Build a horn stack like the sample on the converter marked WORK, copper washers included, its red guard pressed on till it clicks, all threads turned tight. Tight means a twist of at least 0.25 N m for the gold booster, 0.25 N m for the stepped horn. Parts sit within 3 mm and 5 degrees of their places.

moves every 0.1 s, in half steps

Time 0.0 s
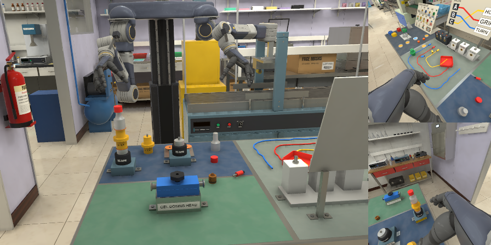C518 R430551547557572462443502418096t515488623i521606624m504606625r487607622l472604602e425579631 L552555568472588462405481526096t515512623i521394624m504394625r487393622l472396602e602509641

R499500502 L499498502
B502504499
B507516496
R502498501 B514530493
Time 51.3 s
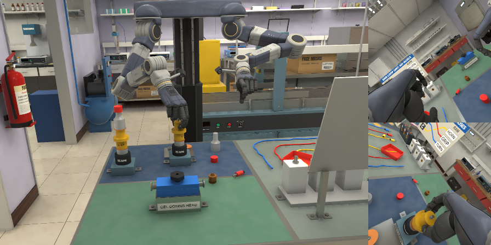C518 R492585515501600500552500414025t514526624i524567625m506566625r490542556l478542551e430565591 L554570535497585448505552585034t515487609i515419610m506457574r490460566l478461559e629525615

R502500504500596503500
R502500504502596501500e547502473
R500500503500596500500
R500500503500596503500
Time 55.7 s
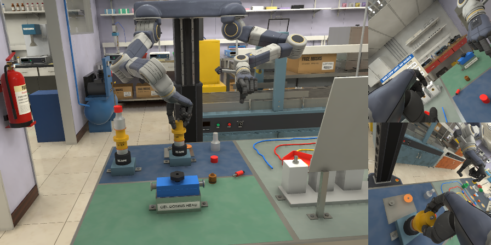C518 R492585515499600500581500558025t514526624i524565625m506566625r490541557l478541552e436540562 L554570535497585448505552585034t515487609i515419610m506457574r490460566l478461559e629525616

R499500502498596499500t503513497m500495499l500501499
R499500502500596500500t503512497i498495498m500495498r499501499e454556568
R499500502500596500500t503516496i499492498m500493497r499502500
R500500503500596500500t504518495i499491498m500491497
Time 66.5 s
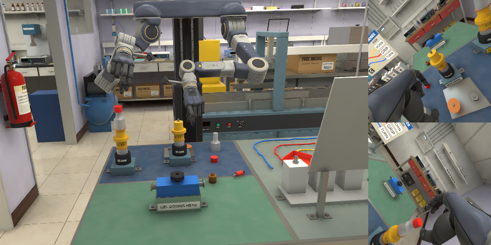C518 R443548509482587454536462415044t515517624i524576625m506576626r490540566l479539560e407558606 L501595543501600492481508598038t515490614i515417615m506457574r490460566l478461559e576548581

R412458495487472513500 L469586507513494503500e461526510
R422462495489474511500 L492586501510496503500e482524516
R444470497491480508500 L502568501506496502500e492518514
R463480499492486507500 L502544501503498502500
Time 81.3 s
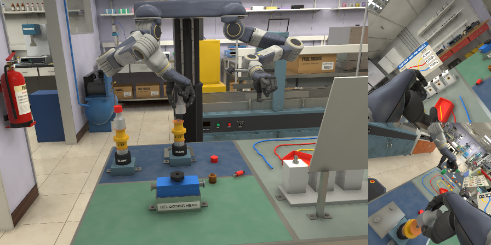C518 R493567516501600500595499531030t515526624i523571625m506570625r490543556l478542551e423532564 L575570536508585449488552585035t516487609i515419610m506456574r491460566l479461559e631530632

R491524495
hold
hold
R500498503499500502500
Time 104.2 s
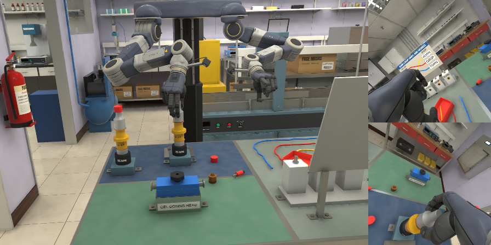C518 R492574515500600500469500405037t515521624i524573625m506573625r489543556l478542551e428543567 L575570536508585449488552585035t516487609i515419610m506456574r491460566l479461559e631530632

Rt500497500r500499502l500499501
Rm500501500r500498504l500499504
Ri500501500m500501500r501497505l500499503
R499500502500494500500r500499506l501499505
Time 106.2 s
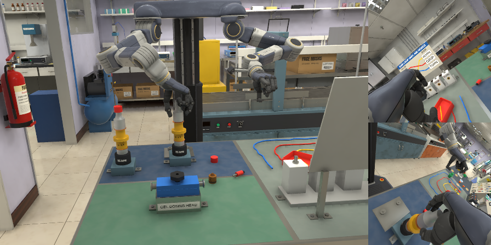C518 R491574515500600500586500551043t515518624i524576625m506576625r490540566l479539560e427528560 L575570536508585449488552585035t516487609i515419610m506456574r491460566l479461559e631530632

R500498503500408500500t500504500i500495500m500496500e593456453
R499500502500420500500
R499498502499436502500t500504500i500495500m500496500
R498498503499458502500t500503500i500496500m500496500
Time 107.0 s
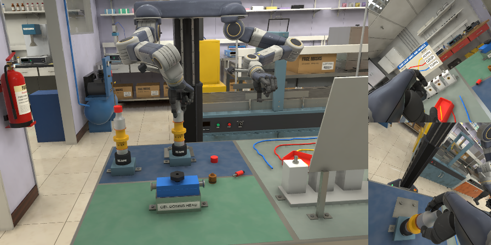C518 R492574515500600500536500593032t515523624i523570625m506570625r490540565l479539559e446520553 L575570536508585449488552585035t516487609i515419610m506456574r491460566l479461559e631530632

R499500504498560499500r500500497e436516516
R499500504498578499500t503532489i498482495m499484495r500500497l501501497
R499500504500588500500t503530490i498483495m500485495
R499500502500592500500t503528491i499485496m500487496r500500497l500500498
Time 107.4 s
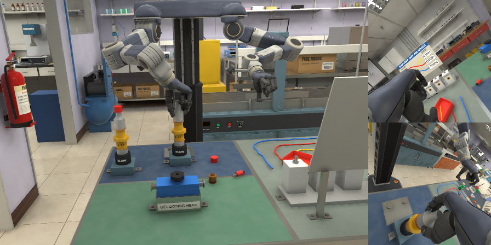C518 R491574515499600500581500558030t515524624i523569625m505569625r490540561l479540555e429526559 L575570536508585449488552585035t516487609i515419610m506456574r491460566l479461559e631530632

R499500502500594500500t503525492i499488497m500489496r500501497l500500498e424536555
R499500502498596499500t502521494i499490497m500491497l500500498
R499500502498594499500t502518496i499491498m500492498r500501498l500501498
R499500502500592500500t502516496i499492498m500493498e453514544
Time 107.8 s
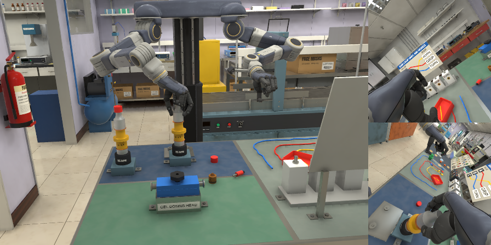C518 R492574515499600500600500490030t515524624i524569625m506569625r490541558l479540552e414534571 L575570536508585449488552585035t516487609i515419610m506456574r491460566l479461559e631530632

R499500502501590498500t502514497m500493498r500501498l500501499
R499500502501590498500l500501499e488528529
R499500502500590500500t502517496m500492497r499501499
R499500502500592500500t502519495i498491498m500491497r499502499
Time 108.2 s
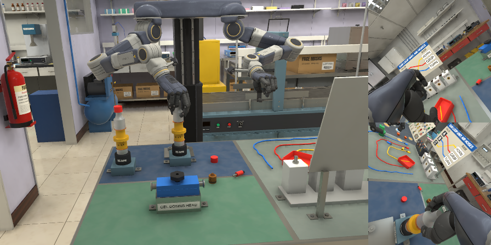C518 R492574515500600500571500429031t515523624i524569625m506569625r490542556l478541551e410538577 L575570536508585449488552585035t516487609i515419610m506456574r491460566l479461559e631530632

R499500502500594500500i498490498
R499500502500594500500t503520495
R499500502499594502500m499490497
R499500502500584503500i499489497e564508461
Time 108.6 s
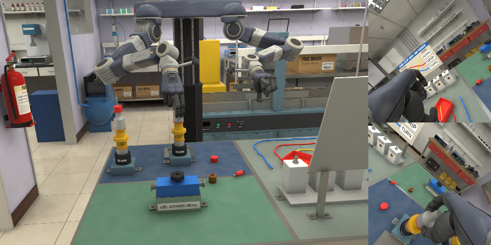C518 R492574515501600500507500400031t515524624i524569625m506570625r490543556l478541551e419543573 L575570536508585449488552585035t516487609i515419610m506456574r490460566l479461559e631530632

R499500502502570501500t502516496i499491498m499492498e555490459
R497500500500548500500t501506499i500497499m500497499
R496500502500524500500t500499500i500501500m501501500
R498500503502504501500t500498500i500502500m501502500
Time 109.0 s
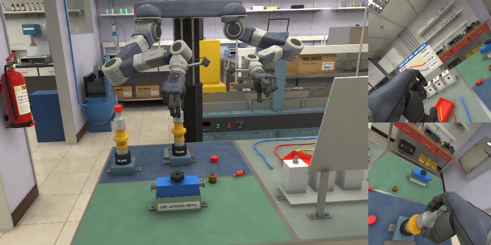C518 R492574515501600500470500404033t515522624i524570625m506570625r490543556l478541551e427542567 L575570536508585449488552585035t516487609i515419610m506456574r491460566l479461559e631530632

R498500503502490501500t500498500i499503500m500503500
R499500502500468500500t500496500i499504500m500504500
R499500502500444500500t500496500i500505500m500504500r500499502l501498502e452492523
R498498503500426500500r500498506l500498505
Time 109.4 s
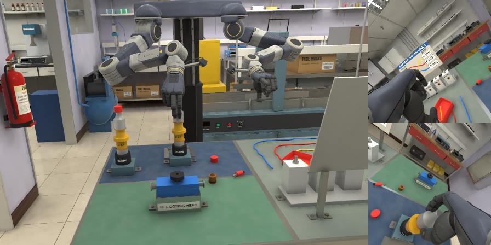C518 R492574515500600500494500400041t515518624i523574625m507575625r490543556l478541551e422542570 L575570536507585449488552585035t516487609i515419610m506456574r490460566l479461559e631530632

R498498503500412500500t500499500r500499504l500499504e437484535
R498500503500406500500r500497504
R497498500500406497500r500498504l501500502
R500498500500408497500
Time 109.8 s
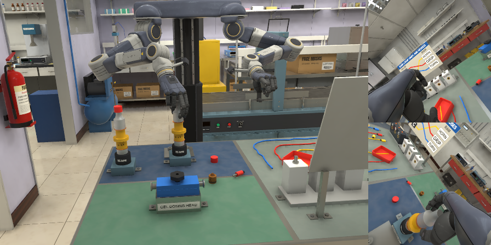C518 R491574515499600501559501419044t515517624i524576625m507576625r490539562l478540556e410538576 L575570536508585449488552585035t516487609i515419610m506456574r491460566l479461559e631530632

R500496500500410497500
R499498502500410497500r500500502l500500502
R499498502500410497500r500501502
R499498502500410500500l500500502e539480457
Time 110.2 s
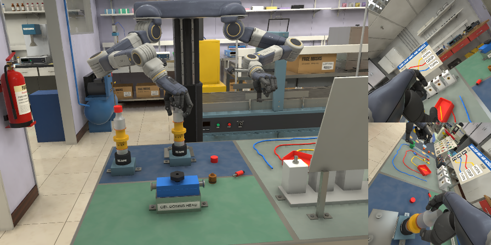C518 R491574515500600500594500467044t515517624i524576625m507576625r490539565l478539558e412535573 L575570536508585449488552585035t516487609i515419610m506456574r491460566l479461559e631530632

R499498502500408500500
R502498501500406500500
R503500502500406500500
R500498503500406500500e582458444
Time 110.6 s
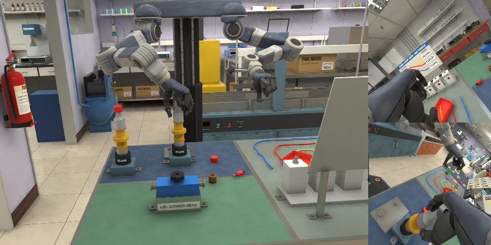C518 R492574515500600500590500544044t515517624i524576625m507576625r490540566l478539559e425529561 L575570536508585449488552585035t516487609i515419610m506456574r491460566l479461559e631530632

R499498502500406500500t500502500i500498500m500498500
R499498502500414500500t500505500i500495500m500495500
R499498504500428500500i500495500
R498498503499450502500t500505500i500495500m500495500
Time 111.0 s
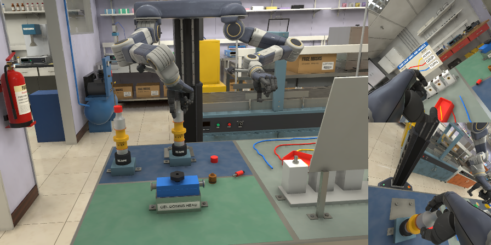C518 R492574515501600501551499586037t515520624i524573625m507572625r490540566l478539559e443521553 L575570536508585449488552585035t516487609i515419610m506456574r491460566l479461559e631530632

R498500503499472502500t500504500i500496500m500496500
R498500503499488502500t501508498i499496499m499496499r500500499
Rt501521494i499491497m499491496r500500497l501500498
R499500502500500500500t502531489i498486496m499486494
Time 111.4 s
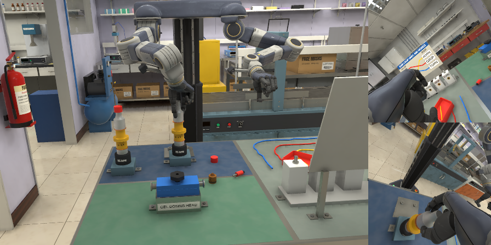C518 R492574515500600500533500594031t516523624i523569625m506569625r490540565l478539559e447520552 L575570536508585449488552585035t516487609i515419610m506456574r490460566l479461559e631530632

Rt502530490r500500497l501501497
Rt502530490i498485496m500485495r500500497
Rt501528491r500500497l501500498
R499498504498504499500t501527491i499487496m500487495r500500497l500500498
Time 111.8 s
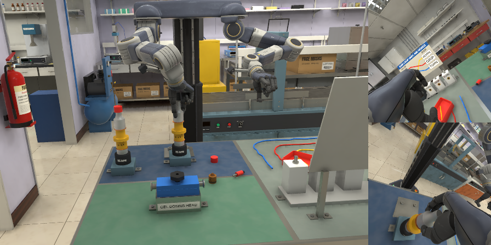C518 R492574515500600500533500594030t516524624i523568625m506569625r490540561l479540555e447520552 L575570536508585449488552585035t516487609i515419610m506456574r491460566l479461559e631530632

R498498503498510499500t500524493i499489497m500488496l500500498e490498500
R499498502500528500500t500521494i499491498m500490497r500501497l500500498
R499500502500550500500t501518495i499492498m500491497l500501498
R499500502500572500500t501516496i499493498m499492497r500501498l500501498e430526524
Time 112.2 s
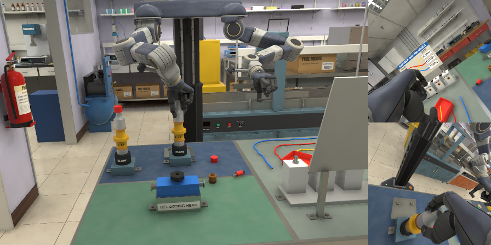C518 R492574515500600500553500585030t515524624i524568625m507570625r490541558l479540553e441522554 L575570536507585449488552585035t516487609i515419610m506456574r491460566l479461559e631530632

R498500503500586500500t501515496r500501498
R499500502498592499500t501516496l500501499
R499500502498594499500t501520495i498491498m500490497r499501499e418534553
R499500502500594500500t502524493i498489497m500488496r499502499
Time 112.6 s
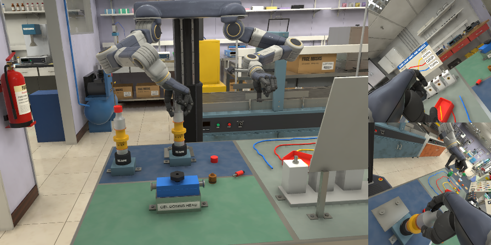C518 R492574515500600500595500532030t515524624i524569625m506570625r490542556l478542551e422530564 L575570536508585449488552585035t516487609i515419610m506456574r491460566l479461559e631530632

R499500502500594500500t502525493m500487496
R499500502500592500500t502524493e449520549
R499500502500590500500t502523493
R499500502500590500500e480524532
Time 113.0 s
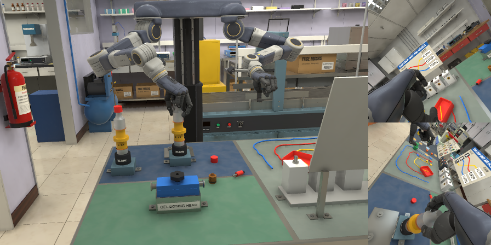C518 R492574515499600500593501464030t515524624i524569625m507570625r490543556l478542551e410534574 L575570536508585449488552585035t516487609i515419610m506456574r491460566l479461559e631530632

R499500502500590500500t502521494i498490498m499488496
R499500502500592500500
R499500502500592500500
R497500500500594500500t502519495m500489496
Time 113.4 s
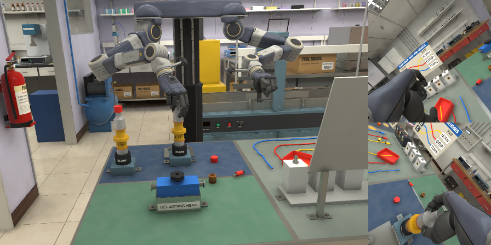C518 R492574515500600500548500413030t514524624i523569625m506570625r490543556l478542551e412539576 L575570536508585449488552585035t516487609i515419610m506456574r491460566l479461559e631530632

R497500500500596500500i499490498
R497500500499588502500i499491498
R499498502499576502500m500490497e556498460
R498498503500556500500t501510498i499496499m500495499
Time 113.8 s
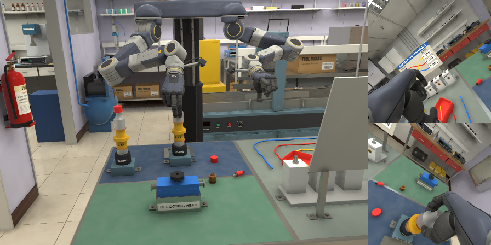C518 R492574515500600500485500401030t515524624i524569625m506570625r490543556l478542551e424542569 L575570536508585449488552585035t516487609i515419610m506456574r491460566l479461559e631530632

R496498502500532500500t500501500i499500500m499500500
Rt500499500i500502500m500501500
R498500503500498500500t500498500i500503500m500503500
R498500503500478500500t500497500i500504500m500504500e479492507
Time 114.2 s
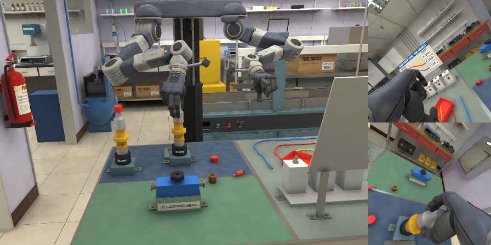C518 R492574515500600500472500404035t515522624i524571625m506572625r490543556l478542551e427542567 L575570536508585449488552585035t516487609i515419610m506456574r491460566l479461559e631530632

R499500502500452500500t500495500i500505500m500505500r500499502l500499501
R497498500500432500500t500496500m500503500r501496503l501498505
R499498502500418500500t500498500r500499505l500499503e439486533
R498498503500408500500r500499503l501499505
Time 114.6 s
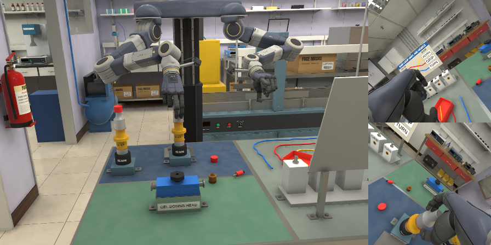C518 R492574515499600500519500402043t515517624i524576625m506576625r490540559l478540555e416540573 L575570536508585449488552585035t516487609i515419610m506456574r490460566l479461559e631530632

R498498503501406498500r500501505l501499504
R499498502500408497500
R500498500500410497500r500501503l500500502
R500498500500412497500r500500502l500500501
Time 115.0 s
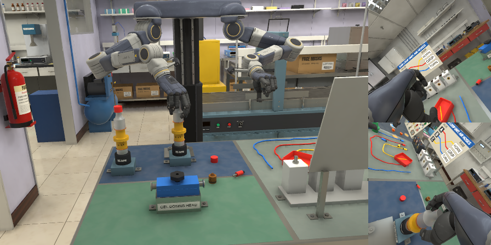C518 R491574515499600500573501431044t515517624i524576625m506576625r490541564l479539558e409535576 L575570536508585449488552585035t516487609i515419610m506456574r491460566l479461559e631530632

R500498500500412497500
R500498503500412500500r500499501
R500498503500408500500r500499501e545478452
R500498503500406500500
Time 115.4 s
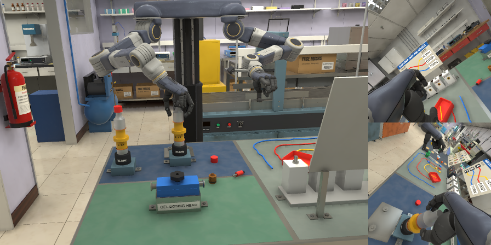C518 R491574515499600500600501501044t515517624i524576625m506576625r490540566l479539559e415532569 L575570536508585449488552585035t516487609i515419610m506456574r491460566l479461559e631530632

R502498501500406500500
R502498501500406500500
R499498502500406500500e587456447
R500498503500410500500t500505500i500495500m500495500
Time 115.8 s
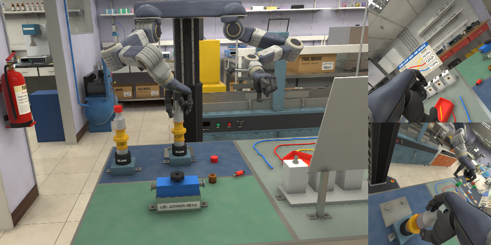C518 R491574515500600500574500567044t515517624i524576625m506576625r490540566l479539559e432525557 L575570536508585449488552585035t516487609i515419610m506456574r491460566l479461559e631530632

R500498503500422500500
R498500503500438500500t500505500i500495500m500495500
R498500503499460502500t500504500i500496500m500496500
R498500503499482502500t500502500i500499500m500499500
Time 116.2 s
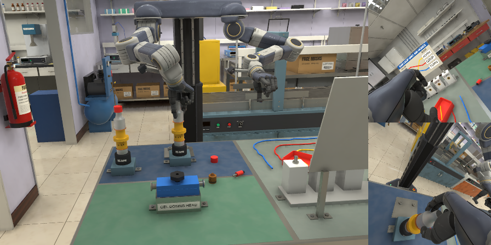C518 R492574515500600500536500593033t515522625i524570626m506570626r490540566l479539559e446520552 L575570536508585449488552585035t516487609i515419610m506456574r491460566l479461559e631530632

R498500503500500500500t501515496i499493498m500493497r500500498l500500499
R498500503500516500500t502527491i499488496m500488495r500500497l501500497
R498500503500540500500t502530490i498486496m499486495r500500497e463508509
R498498503500562500500t503530490i498485496m499485495r500500497l501501497
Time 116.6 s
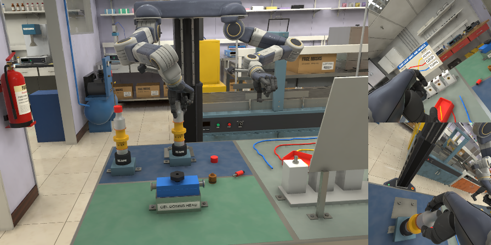C518 R492574515500600500548500588029t515524624i524569625m506569625r490540563l479539557e442521553 L575570536508585449488552585035t516487609i515419610m506456574r491460566l479461559e631530632

R498498503498578499500t503528491i498486497r500500497
R498498503498590499500t503527491m500487495r500500497l500500498e412536541
R499500502500594500500t503524493i498488497m500488496r500500497l500500498
R499500502500594500500t503520495i499491498m500490497l500500498
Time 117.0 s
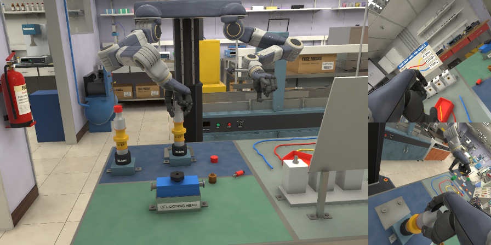C518 R492574515500600500591500541029t514524624i524568625m506569625r490540560l479540554e424528562 L575570536508585449488552585035t516487609i515419610m506456574r491460566l479461559e631530632

R499500502500594500500t503517496i499492498m500492498r500501497l500501498e433528554
R499500502500594500500t503514497i499494499m500493498l500501498
R498500503500592500500t502512497m500494498
R498500503498590499500i499495499r499501499l500501499
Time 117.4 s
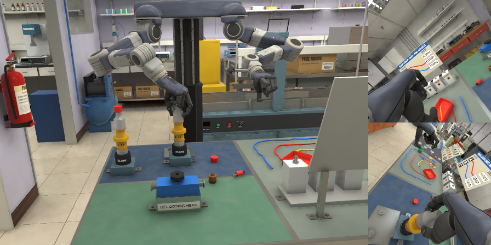C518 R492574515500600500598501479030t515524624i524569625m506569625r490541557l479541552e411534573 L575570536508585449488552585035t516487609i515419610m506456574r491460566l479461559e631530632

R499500504500590500500e497546533
R499500502500592500500t502514497i499493498m500493498r500502499e521560522
R499500502500596500500t503516496i499491498m500491497
R499500502500596503500t503518496
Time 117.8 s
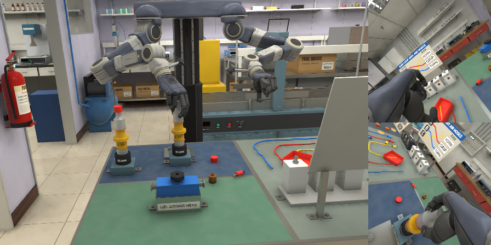C518 R492574515501600500554500416030t515524624i524569625m506569625r490543556l478542551e413543578 L575570536508585449488552585035t516487609i515419610m506456574r491460566l479461559e631530632

R499500502500594503500m500491497
R499500502500592500500
R499500502500582500500e559500460
R499500502502566501500t502512497i499494498m500494498e549484460
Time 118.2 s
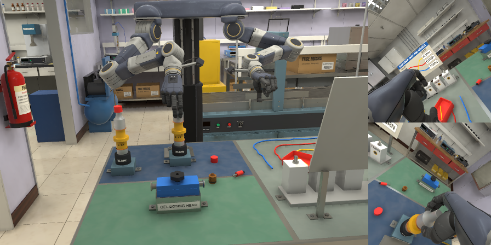C518 R492574515501600499490500400030t514524624i524569625m506569625r490543556l478542551e424546572 L575570536508585449488552585035t516487609i515419610m506456574r491460566l479461559e631530632

R499498502500542503500t501503500i500498500m500498500
R499498502500522503500t500499500i500501500m500501500
R498500503502510501500t500498500i500503500m500502500
R498500503t501498500i500504500m500504500
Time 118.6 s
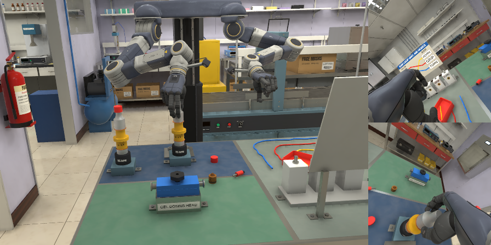C518 R492574515500600499469500405034t514521624i525570625m506571625r490543556l478542551e429545568 L575570536508585449488552585035t516487609i515419610m506456574r491460566l479461559e631530632

Rt501496500i500505500m500504500
Ri500505500m500504500r500497503l500500503
Ri499503500r500498506l501498505
R499500502500498500500r500499504l500499503
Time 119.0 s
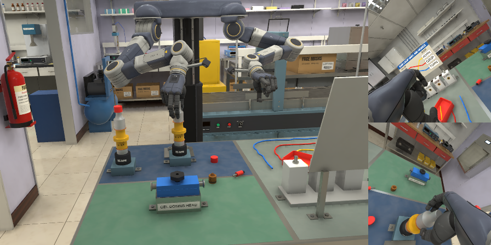C518 R492574515500600500469500405043t515518624i524576625m506575626r490540559l478541554e429545568 L575570536508585449488552585035t516487609i515419610m506456574r491460566l479461559e631530632

R499500502500494500500m500501500r500500503l500498505
R499498504500484500500r500500502l500499504
R498498503500462500500l501499503
R499500502500440500500r500500502e450492525
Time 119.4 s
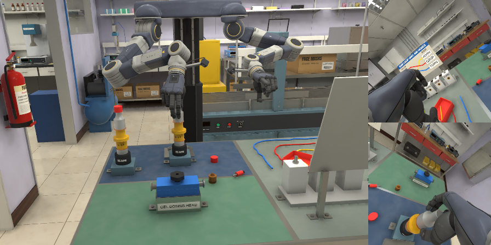C518 R492574515500600500484500401044t515517624i524576625m506576626r490540563l478539559e425545570 L575570536508585449488552585035t516487609i515419610m506456574r491460566l479461559e631530632

R498500503500422500500r500500502l500500501
R498498503500412500500l500500501
R499498502500408500500r500500502e447478525
R499498502501406498500
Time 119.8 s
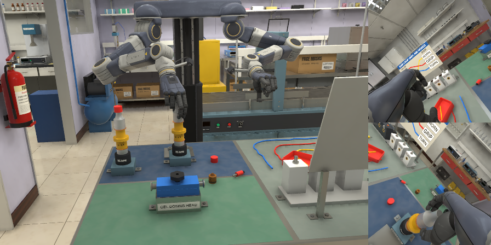C518 R492575515499600500546501411044t515517624i524576625m506576626r490540565l479539560e413541576 L575570536508585449488552585035t516487609i515419610m506456574r491460566l479461559e631530632

R497498500500408497500
R498496499500410497500
R499498502501408498500
R500498503501406498500
